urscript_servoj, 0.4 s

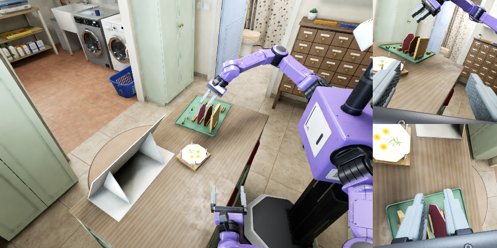R joints 115 50 73 101 75 66 -43, 613 -164 231, 51 28 -81, 85 -29 44, 27. L joints 118 72 29 91 50 -95 90, 467 285 163, 8 -100 6, -99 -7 13, 94. Torso joints 775. Base. Camera 542 710 868, 14 -73 -67, -98 -19 -1
servoj([2.0127, 0.8775, 1.2743, 1.7547, 1.3027, 1.1542, -0.7522]) # right
rq_move(183) # right
servoj([2.0568, 1.2609, 0.5003, 1.5877, 0.8696, -1.6526, 1.5705]) # left
rq_move(0) # left
set_torso([0.775])
set_base([0.000, 0.000, 0.0000])

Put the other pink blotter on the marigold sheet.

servoj([1.8802, 0.8740, 1.2851, 1.3689, 1.6635, 1.3796, -1.2971]) # right
rq_move(175) # right
servoj([2.0538, 1.2592, 0.5008, 1.5857, 0.8717, -1.6546, 1.5691]) # left
set_base([0.000, 0.000, -0.0001])
